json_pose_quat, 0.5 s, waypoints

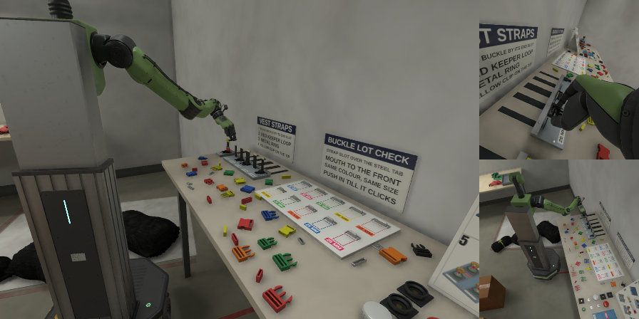R 363 -622 128, 4 -31 -95, -93 -36 8, 10, tips 15 29 124, 15 64 125, 6 45 63, -10 43 55. Base. Camera -939 -473 439, 94 -14 -32, -14 -99 1
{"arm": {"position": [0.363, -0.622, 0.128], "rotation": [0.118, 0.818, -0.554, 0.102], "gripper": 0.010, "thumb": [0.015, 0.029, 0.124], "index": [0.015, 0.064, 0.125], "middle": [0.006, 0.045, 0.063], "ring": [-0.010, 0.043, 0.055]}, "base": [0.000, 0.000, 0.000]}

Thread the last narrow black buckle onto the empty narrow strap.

{"arm": {"position": [0.355, -0.628, 0.116], "rotation": [0.126, 0.819, -0.547, 0.116], "gripper": 0.000, "thumb": [0.017, 0.052, 0.116], "index": [0.019, 0.041, 0.117]}}
